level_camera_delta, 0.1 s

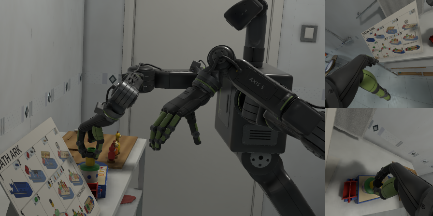R -189 488 1574, 0 100 0, -88 0 47, 22, tips 16 27 125, 24 64 126, 6 63 125, -10 42 56, -22 42 51. L 54 346 1254, 1 100 0, 91 0 42, 96, tips 15 12 123, 21 -106 124, 4 -106 125, -13 -107 122, -28 -104 102. Base. Camera 613, 1 21 98, 100 -6 0

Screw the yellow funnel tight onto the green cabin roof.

R500499500500473500504t499497500i500503500m500503500r500500501l500500500 L500500500 B500500500
